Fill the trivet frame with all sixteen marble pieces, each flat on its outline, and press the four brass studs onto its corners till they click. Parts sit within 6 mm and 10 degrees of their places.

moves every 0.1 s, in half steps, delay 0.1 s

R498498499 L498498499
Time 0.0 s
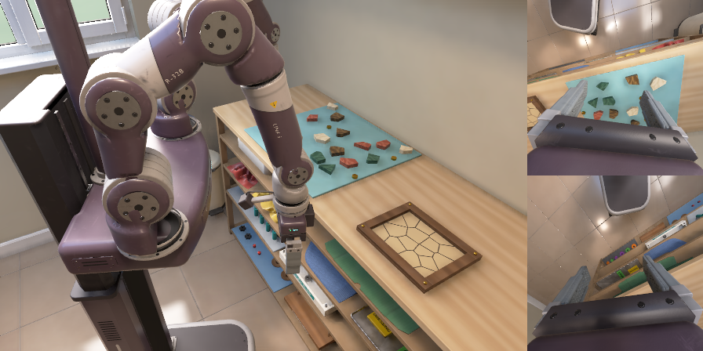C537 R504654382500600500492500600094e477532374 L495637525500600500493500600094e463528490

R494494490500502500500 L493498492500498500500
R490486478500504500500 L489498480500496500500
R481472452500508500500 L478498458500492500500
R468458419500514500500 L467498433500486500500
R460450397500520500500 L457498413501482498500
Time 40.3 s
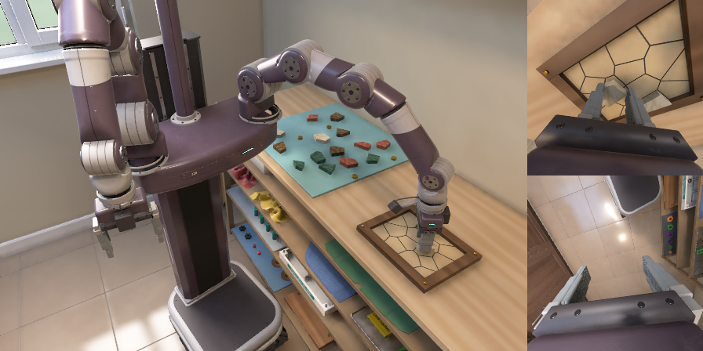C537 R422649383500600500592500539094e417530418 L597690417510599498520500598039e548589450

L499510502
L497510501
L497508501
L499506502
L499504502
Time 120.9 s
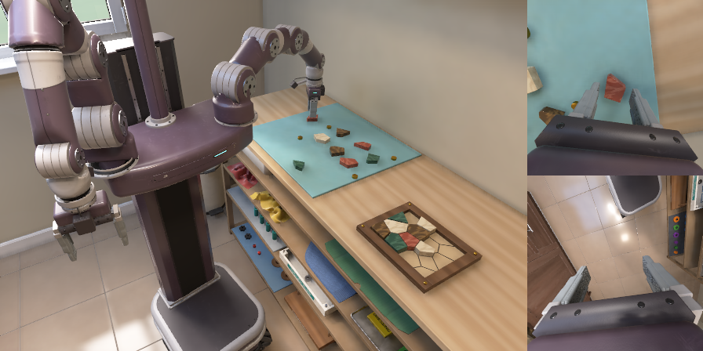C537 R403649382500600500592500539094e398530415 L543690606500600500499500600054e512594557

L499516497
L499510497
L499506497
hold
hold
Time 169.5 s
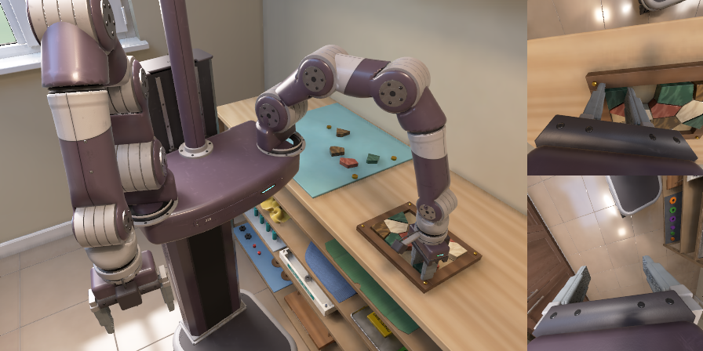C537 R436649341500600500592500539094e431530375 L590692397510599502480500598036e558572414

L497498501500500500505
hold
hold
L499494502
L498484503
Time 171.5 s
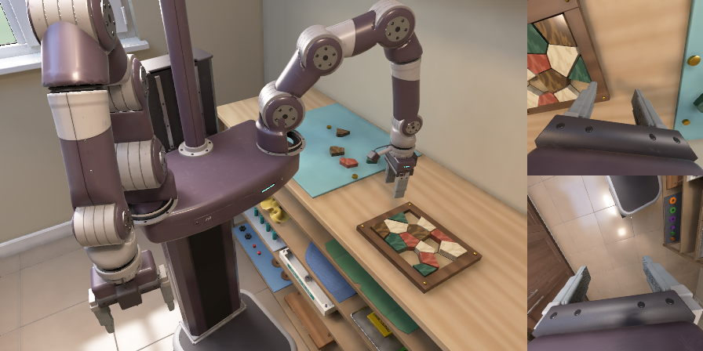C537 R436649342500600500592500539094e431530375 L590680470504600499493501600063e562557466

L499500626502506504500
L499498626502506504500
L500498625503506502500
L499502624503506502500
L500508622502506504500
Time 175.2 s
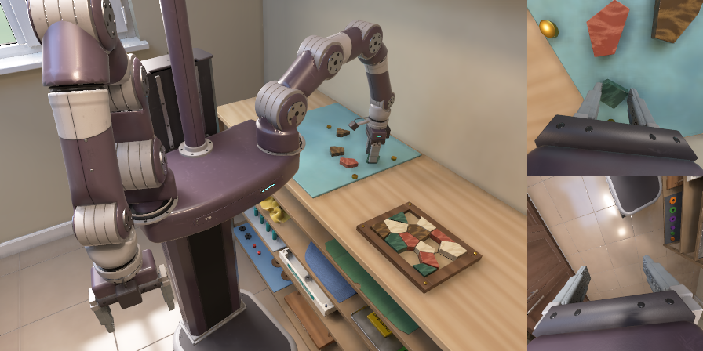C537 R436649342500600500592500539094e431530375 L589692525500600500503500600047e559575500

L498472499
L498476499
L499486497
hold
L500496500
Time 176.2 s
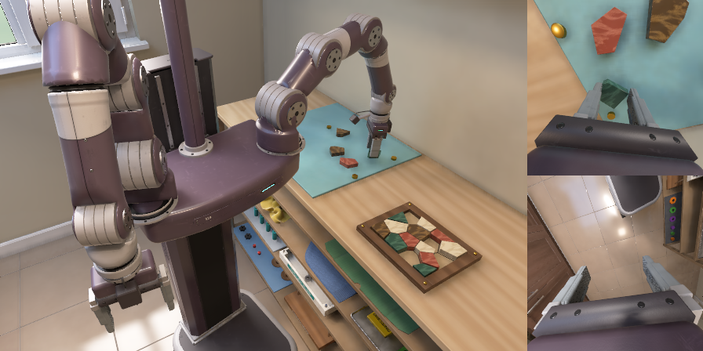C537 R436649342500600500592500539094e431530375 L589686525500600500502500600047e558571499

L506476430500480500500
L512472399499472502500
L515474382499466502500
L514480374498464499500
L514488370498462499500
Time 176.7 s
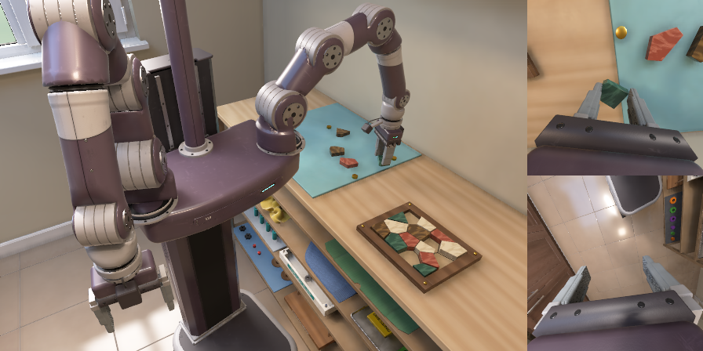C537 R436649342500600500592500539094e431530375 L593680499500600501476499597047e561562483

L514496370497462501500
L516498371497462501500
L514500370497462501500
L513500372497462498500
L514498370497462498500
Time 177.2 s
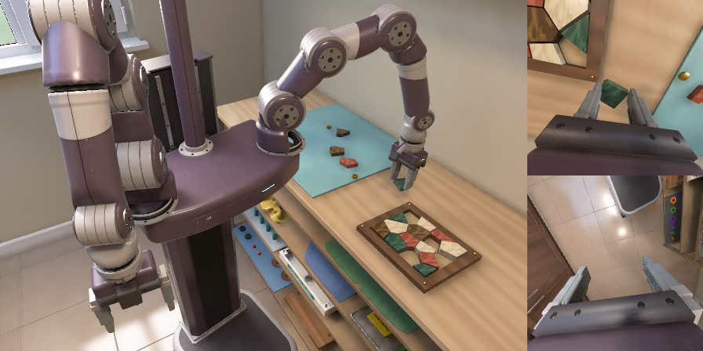C537 R436649342500600500592500539094e431530375 L598680464500600501443499582047e566560460

L513498372498462499500
L513500372498462499500
L515506373498462499500
L515514377497464501500
L511520396496470500500
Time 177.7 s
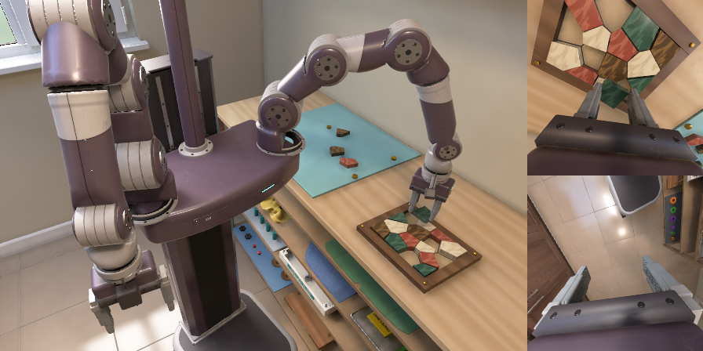C537 R436649342500600500592500539094e431530375 L603682430499600501418499557047e567564438

L507524423497478498500
L504520456498486499500
L502512485
L499504497
hold
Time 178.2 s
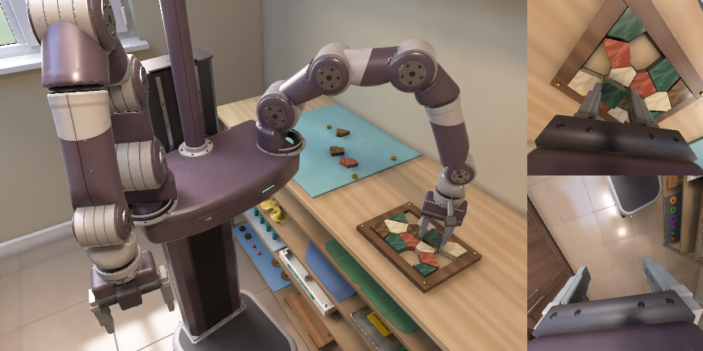C537 R436649342500600500592500539094e431530376 L604687419500600500412500548047e568570431

hold
hold
hold
L499498502
hold
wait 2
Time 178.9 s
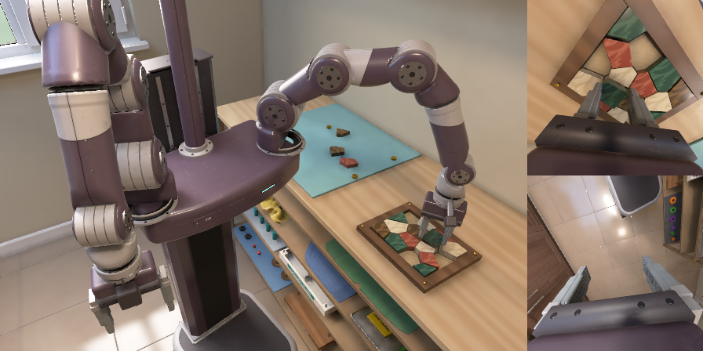C537 R436649342500600500592500539094e431530375 L604687419500600500412500548047e568570431

L499500502
L499504502
L499508502
L500508500
L499508502499498497500
L499508502
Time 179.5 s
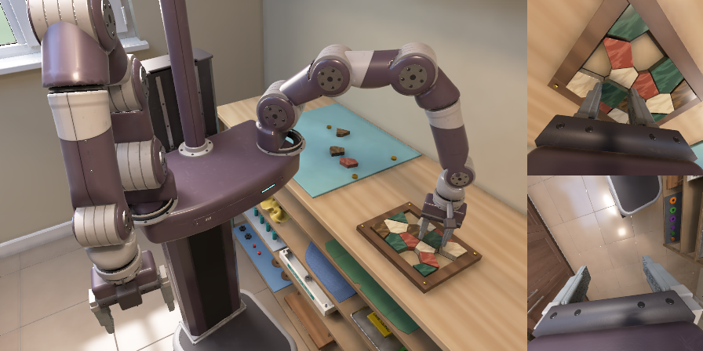C537 R436649342500600500592500539094e431530375 L604689419500600500412500548047e569572431

L497508501500500500500
L497508501
L497506501
hold
hold
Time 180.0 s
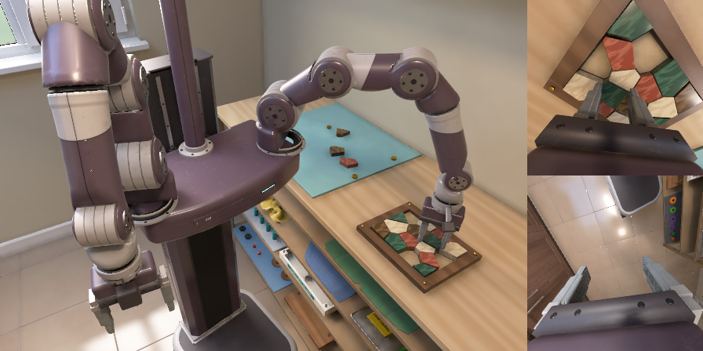C537 R436649341500600500592500539094e431530375 L604692419500600500412500547047e570573431

hold
hold
hold
L498498503
hold
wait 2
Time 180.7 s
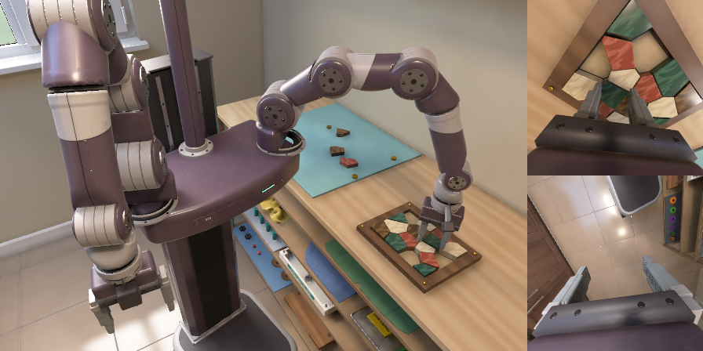C537 R436649342500600500592500539094e431530375 L604692420500600500412500547047e570573431

L497498501500500500515
L497498501500500500505
hold
hold
hold
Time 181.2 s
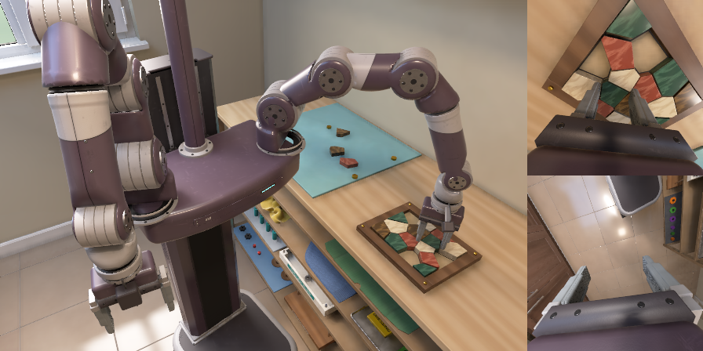C537 R436649341500600500592500539094e431530375 L604692420500600500412500547052e570573431

L499490502
L499480502500500500521
L495466509
L490456522500498500500
L481456549500496500500
L469464579500492500500
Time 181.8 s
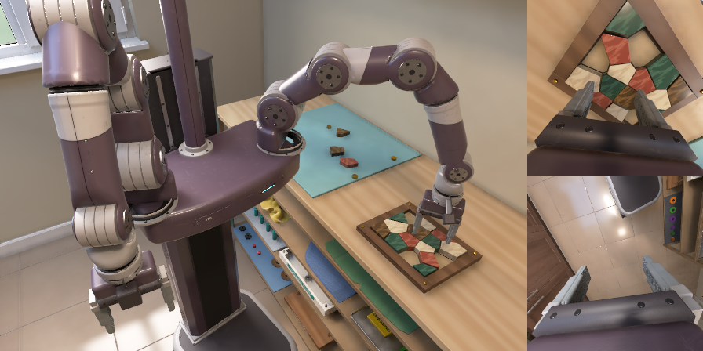C537 R436649341500600500592500539094e431530375 L603684423500600500411500546073e567565435

L461478600500490500500
L460492611500490500500
L458498614502490501500
L457500616502488501500
L457500616502488501500
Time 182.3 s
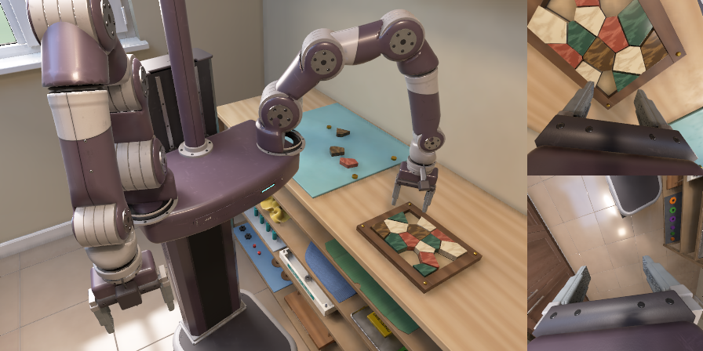C537 R436649342500600500592500539094e431530375 L593680451501600499408501538073e563558454

L457500616502490501500
L457498616502490501500
L457500616502488501500
L458500614502488501500
L457500616503490502500
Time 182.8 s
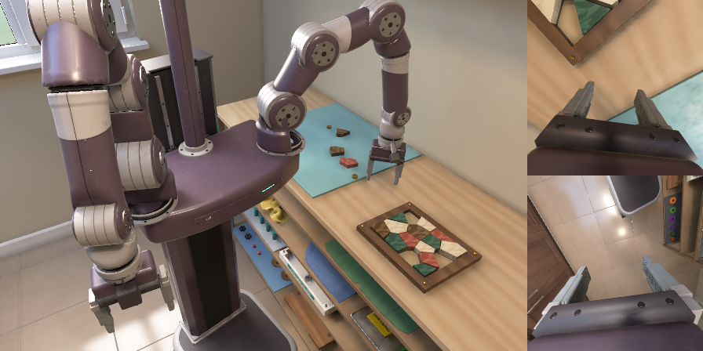C537 R436649342500600500592500539094e431530375 L581680482501600499404501528073e557556476

L457498616503490502500
L458498619502488501500
L460498615503488499500
L457500616504490500500
L457504616503490502500
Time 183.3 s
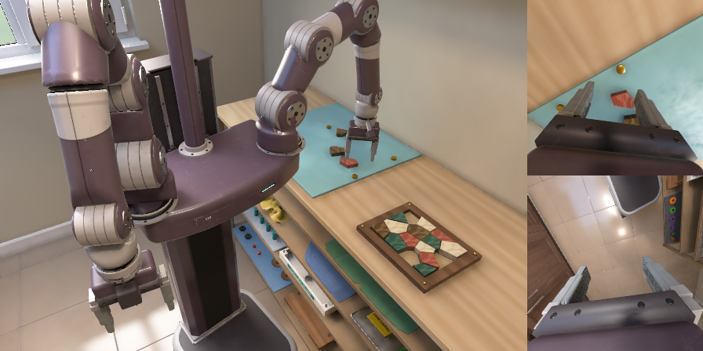C537 R435649342500600500592500539094e431530375 L570680512501600499402501518073e547558496

L458512614502490501500
L464520599502490501500
L471524580502492501500
L481522549
L492516523504498500500
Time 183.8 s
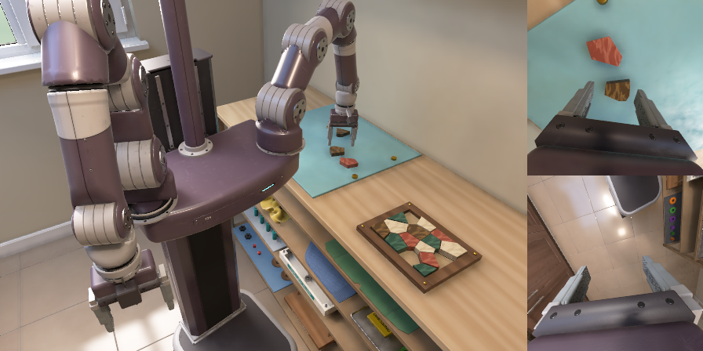C537 R435649342501600500592500539094e431530375 L560685538500600499401501510073e540567510

L499508506
L498502499502500501500
hold
hold
hold
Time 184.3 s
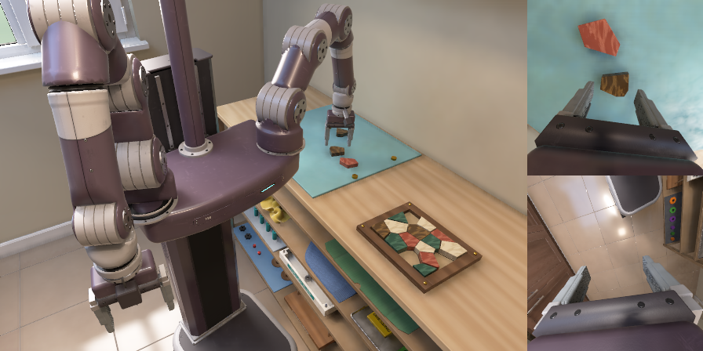C537 R435649342500600500592500539094e431530375 L560687540500600500400500510073e540568511

hold
hold
L500498496
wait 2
L499500497
L500508496
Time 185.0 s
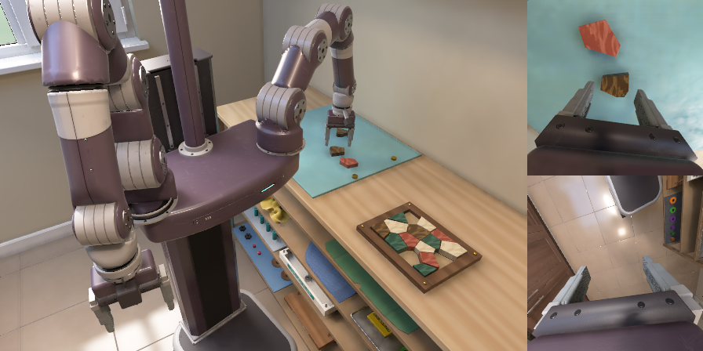C537 R435649342500600500592500539094e431530375 L560687539500600500400500510073e541568510

L500516496
L500520496
L499522497
L499518497
L498510499
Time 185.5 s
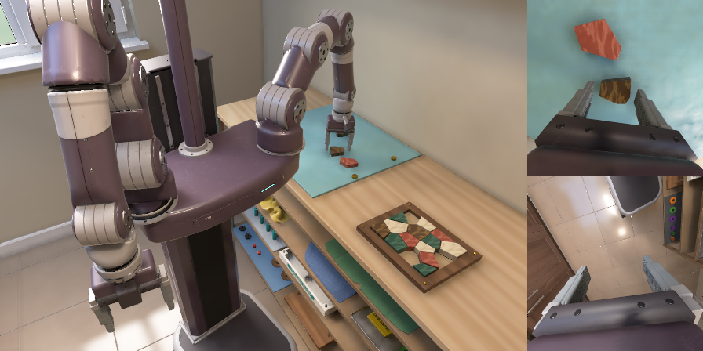C537 R435649342500600500592500539094e431530375 L560692539500600500400500510073e542572512

L498504499
L499502497
hold
hold
L498498499500500500480
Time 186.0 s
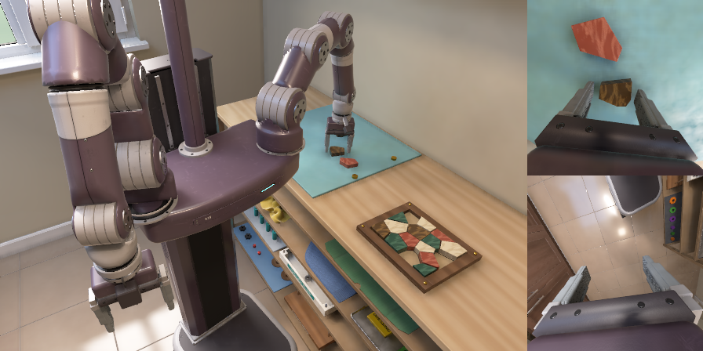C537 R435649342500600500592500539094e431530375 L560693539500600500400500510073e542573512

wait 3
L499498497500500500495
hold
L498496499
L498494499
L501490498
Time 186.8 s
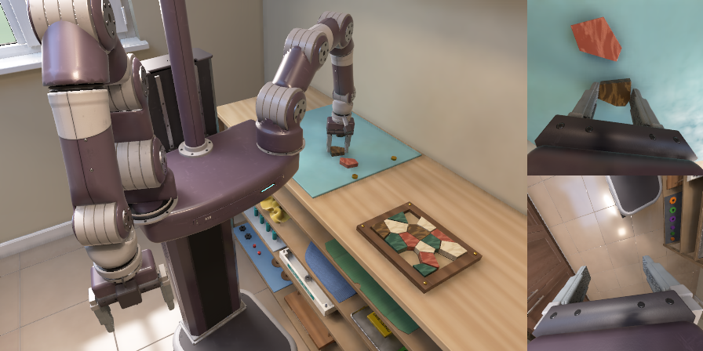C537 R435649342500600500592500539094e431530375 L560693539500600500400500510056e542573512

L499482497
L499474497
L498472499
L498476499
L498484499
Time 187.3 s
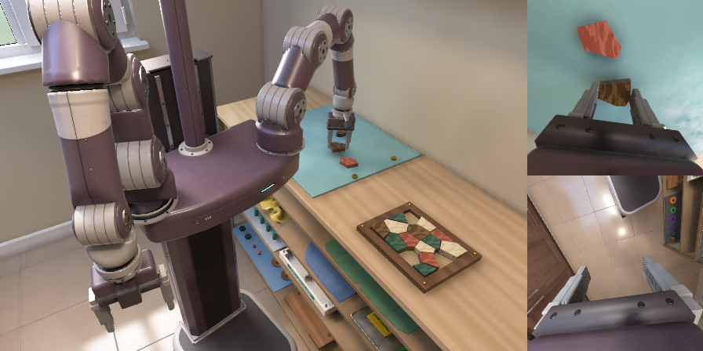C537 R435649342500600500592500539094e431530375 L560687539500600500400500510056e541569511

hold
hold
L499498497
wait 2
L502490485501504498500
L506482465501510498500
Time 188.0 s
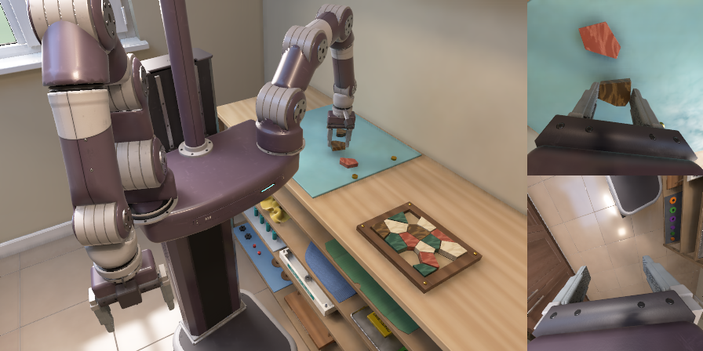C537 R435649342500600500592500539094e431530375 L560687538500600500401500511056e541567510

L512474431500518500500
L517472402499526502500
L522474384500532500500
L523480375498534499500
Re499500502 L521490374497534501500e538474434
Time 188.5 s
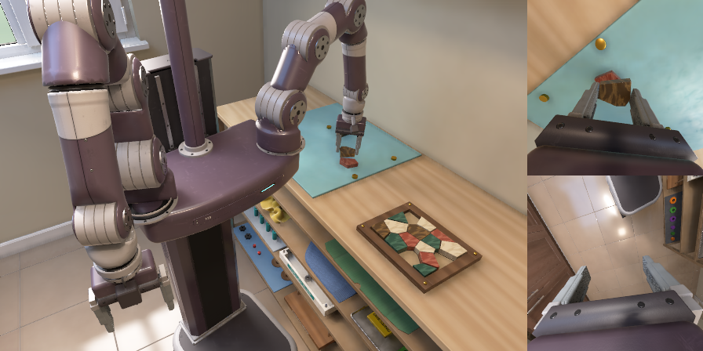C537 R435649342500600500592500539094e431530375 L566680512500600501406500535056e547557494

L523496375497534501500
L525500376498534499500
L523500375498534499500
L522498372497536501500
L522498372497536501500
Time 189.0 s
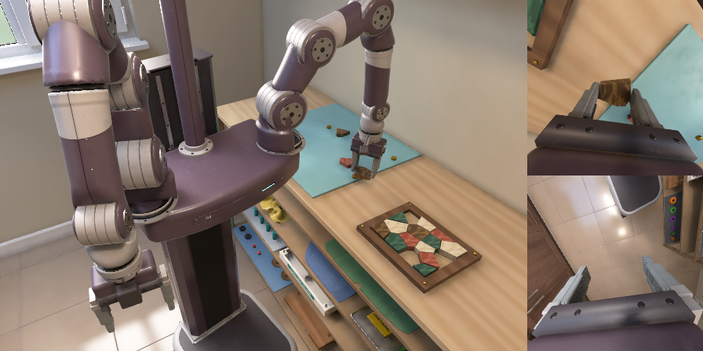C537 R436649342500600500592500539094e431530376 L573680479500600501422499563056e557554473

L522498372498534499500
L524498373498534499500
L524498373497536501500
L524498373497536501500
L524498373498534499500
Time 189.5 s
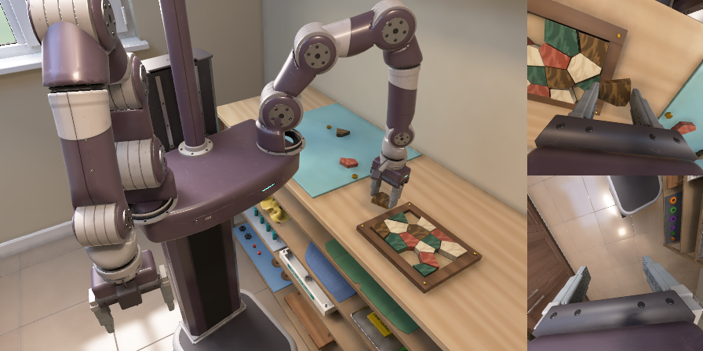C537 R436649342500600500592500539094e431530376 L580680445500600501447499584056e560555447

L523500375498534499500
L523508375497534501500
L523514379497534501500
L518520400496528500500
L513524425496520500500
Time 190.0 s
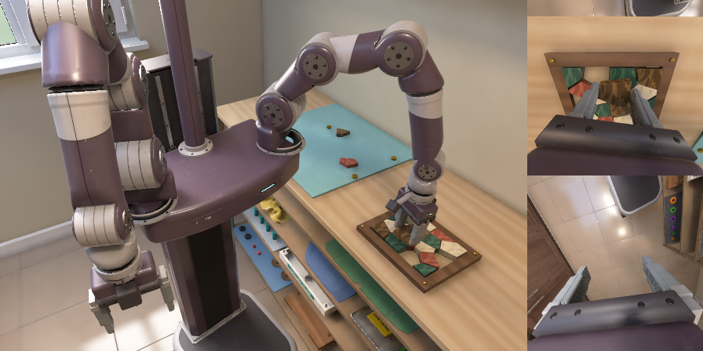C537 R436649341500600500592500539094e431530376 L586683414500600501474499597056e560562426

L508520458498512499500
L503512486
L499506497
hold
L500498500
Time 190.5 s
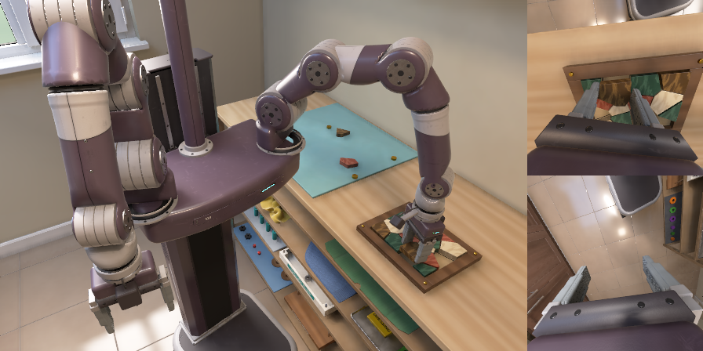C537 R435649342500600500592500539094e430530376 L587687408500600500479500598056e561566422

hold
hold
hold
hold
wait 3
L496500502
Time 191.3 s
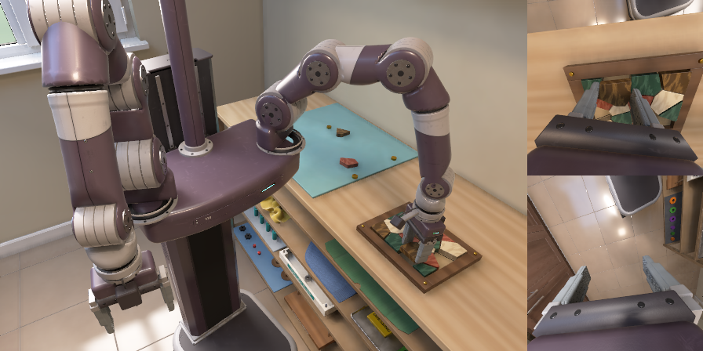C537 R436649341500600500592500539094e431530376 L588687408500600500479500598056e561566422

L495504504
L496508502
L499508502
L499508502
L499508502
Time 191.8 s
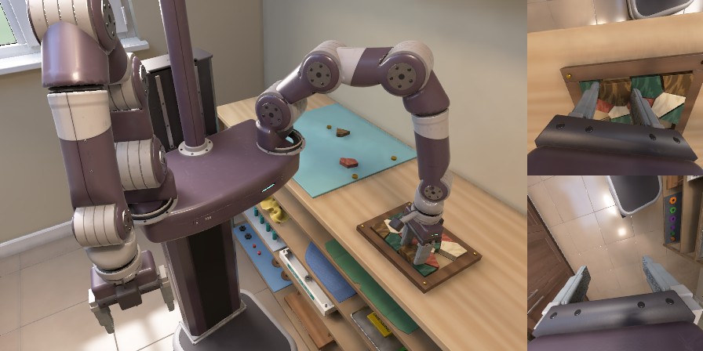C537 R436649341500600500592500539094e431530376 L587689409500600500479500598056e562568422

L497508501
L497504501
L499502502
hold
hold
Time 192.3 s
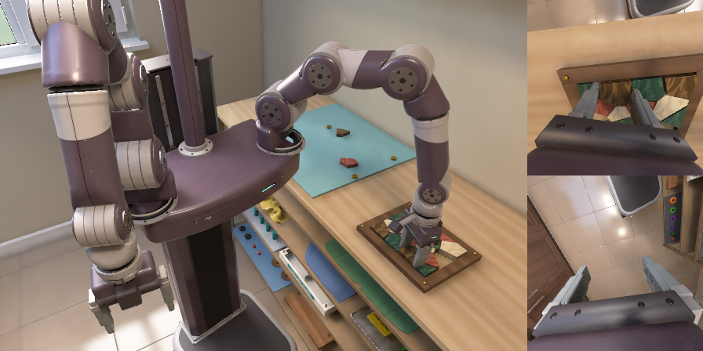C537 R436649342500600500592500539094e431530376 L587691409500600500479500598056e563569422

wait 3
L498496503
hold
hold
L499498502500502500514
L499498502500502500505
hold
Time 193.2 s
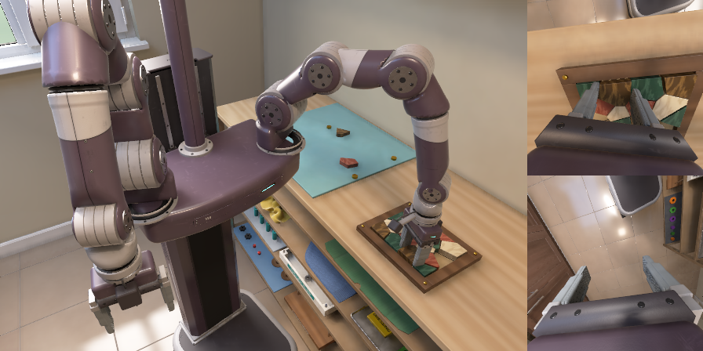C537 R436649342500600500592500539094e431530376 L587691409500600500480500598070e563569422

L497492501
L496480502
L496466511
L494456527500502500500
L489458560500506500500
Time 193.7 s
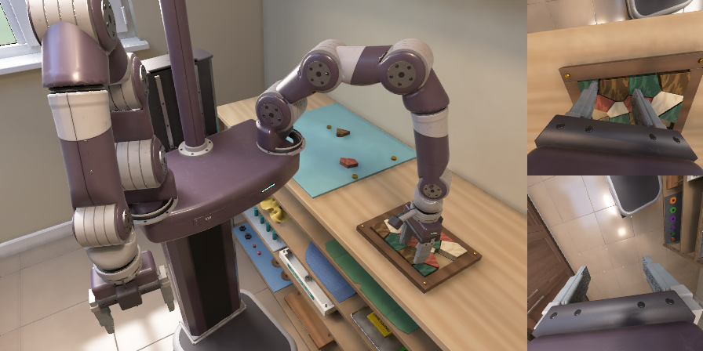C537 R436649341500600500592500539094e431530376 L587685411500600500481500598061e560563425

L485468595500510500500
L481482618500512500500
L477492630502514501500
L477498634502514501500
L477500634502514501500
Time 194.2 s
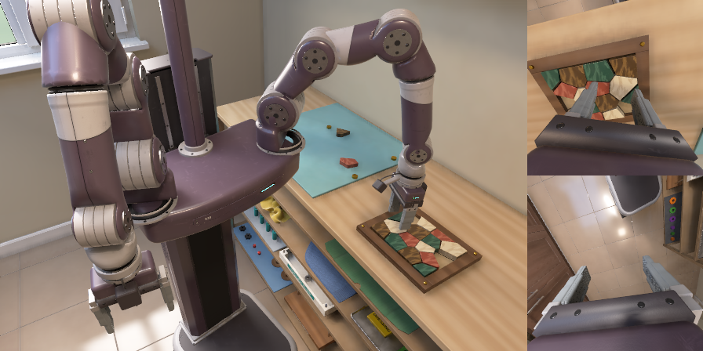C537 R435649342500600500592500539094e431530376 L582680438501600499491501600061e560555445

L475500633502514501500
L477500634502514501500
L477500634502514501500
L477500634503514499500
L477500634504514500500
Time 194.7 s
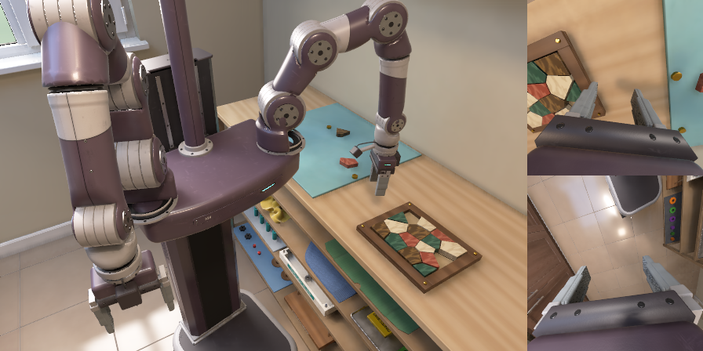C537 R436649342500600500592500539094e431530376 L576680477501600499505501600061e557555472

L477500634503514502500
L477504634503514502500
L476512631503514499500
L479520614503512499500
L484522588504508500500
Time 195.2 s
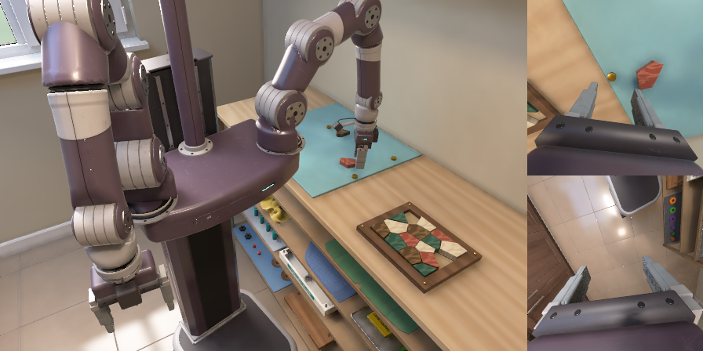C537 R435649342501600500592500539094e431530376 L570682509501600499517501598061e550560495

L490520554503504502500
L495516525
L499508506
L500502500503502499500
hold
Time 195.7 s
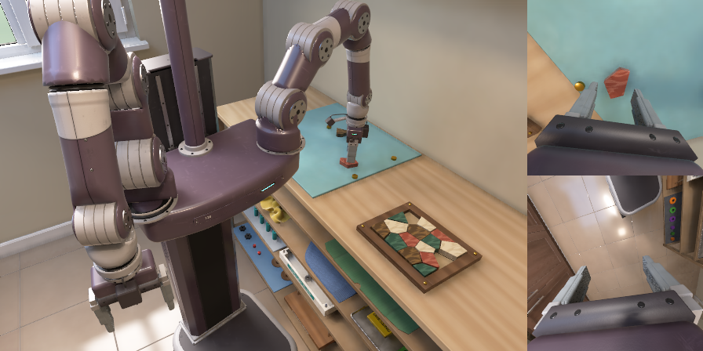C537 R436649342500600500592500539094e431530376 L568686519500600500520500598061e549564500

hold
hold
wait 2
L499500497
hold
hold
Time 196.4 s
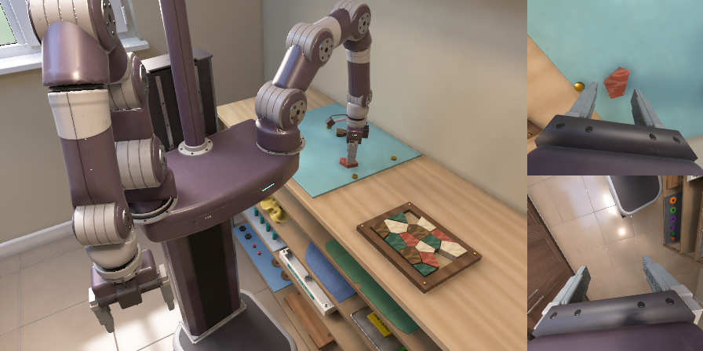C537 R435649342500600500592500539094e431530376 L568687519500600500521500598061e549564500

L498506496500498500500
L496514495
L497520498
L497522498
L498518499
